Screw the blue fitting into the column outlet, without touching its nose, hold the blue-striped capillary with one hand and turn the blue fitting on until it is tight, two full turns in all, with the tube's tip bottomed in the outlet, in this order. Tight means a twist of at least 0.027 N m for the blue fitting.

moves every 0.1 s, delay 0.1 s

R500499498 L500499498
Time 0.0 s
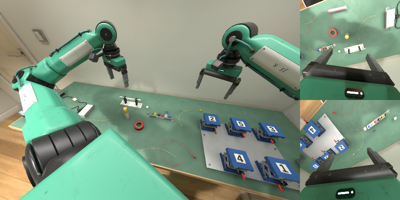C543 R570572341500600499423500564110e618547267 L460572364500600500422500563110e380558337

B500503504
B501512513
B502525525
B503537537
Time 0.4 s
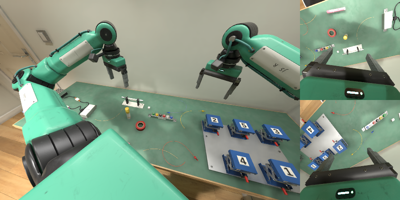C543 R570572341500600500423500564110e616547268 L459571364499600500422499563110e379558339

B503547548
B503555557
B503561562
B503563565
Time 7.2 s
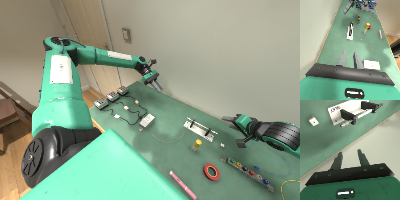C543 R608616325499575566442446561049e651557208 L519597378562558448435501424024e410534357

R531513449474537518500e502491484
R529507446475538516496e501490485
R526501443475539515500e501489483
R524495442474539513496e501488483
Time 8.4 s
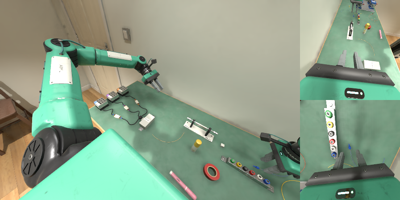C543 R627630282500600500546500589038e652555195 L519597378562558448435501424024e409535357

hold
R500499499
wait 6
R500499498
hold
hold
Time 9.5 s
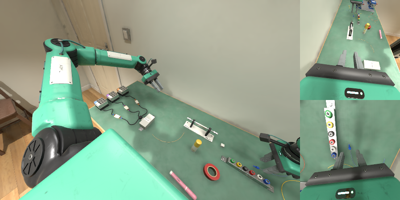C543 R627630282500600500546500589038e652555194 L519597378562558448435501424024e409535357

hold
R499505500500500500491
R499512500500500500482
R499516500500499500500
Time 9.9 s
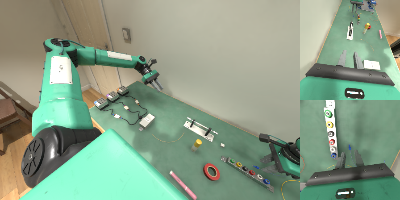C543 R627632282500600500546500589020e652556195 L519597378562558448435501424024e409535357

R499515500
R499513500
R499510500
R500507499
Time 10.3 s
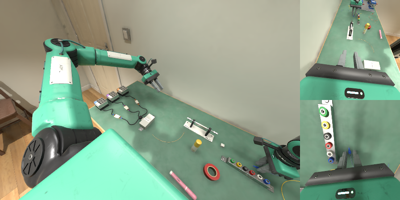C543 R627638283500600500545500589020e652558196 L519597378562558448435501424024e409535357

R500504499
R500502499
R500500499500500500480
hold
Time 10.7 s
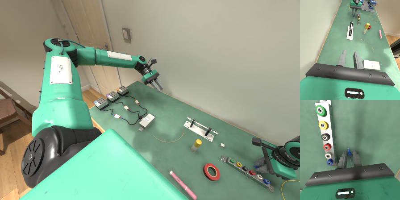C543 R627639283500600500545500589019e652559197 L519597378562558448435501424024e409535357

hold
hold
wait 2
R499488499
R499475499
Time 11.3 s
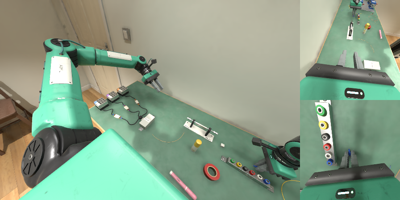C543 R627639283500600500545500589008e652558196 L519597378562558448435501424024e409535357

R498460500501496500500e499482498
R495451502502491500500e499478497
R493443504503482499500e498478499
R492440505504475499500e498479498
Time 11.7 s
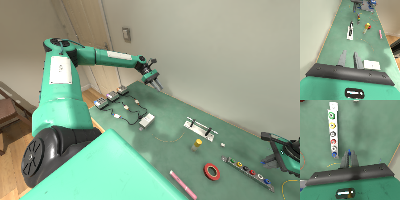C543 R625621284500600502537498593009e652550194 L519596378562558448435501424024e409535357

R491439506504472499500e498479498
R489438507505471499500e497479501
R488438508509471501500e497483496
R487439510513471502500e498488491
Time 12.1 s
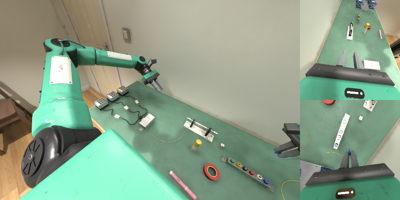C543 R621596287499600509497491600008e651542192 L519597378562558448435501424024e409535357

R484440512517470503500e498491491
R478444515519469503500
R469454521518468502500
R460465527515467500500
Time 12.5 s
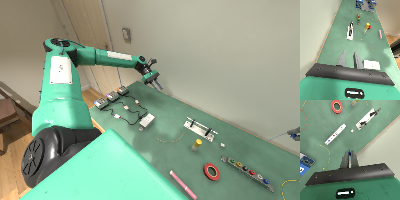C543 R614572293487594530457467584008e650539191 L519596378562558448435501424024e409535358

R452480532511468500500e498496539
R447491533508470500500e496497547
R445497533506471500500e494500552
R445499533505471500500e490502558
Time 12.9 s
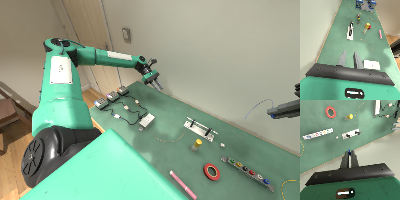C543 R594564306472590534425457551008e648537209 L519597378562558448435501424024e409535357

R446499532504471501500e486503559
R446499532504471501500
R446499531505471501500
R447500531504471500500
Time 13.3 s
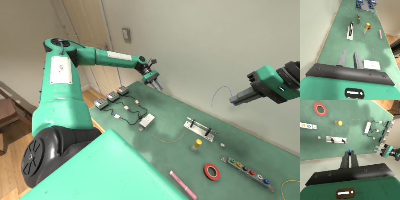C543 R571564320458588524412455513008e641539234 L519597378562558448435501424024e409535357

R448504530503470500500e466507562
R451510528501469499500e461507560
R457523524498468497500e458511556
R466535520495467496500
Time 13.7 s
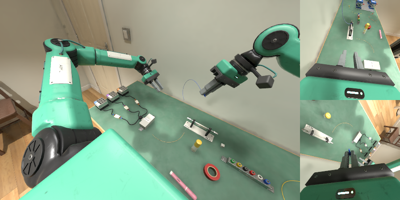C543 R550568333452588506415455472008e625542258 L519597378562558448435501424024e410535357

R477547514491468495500
R486554509489470494500
R495558508490471495500e457526534
R501559510493474498500e461527528
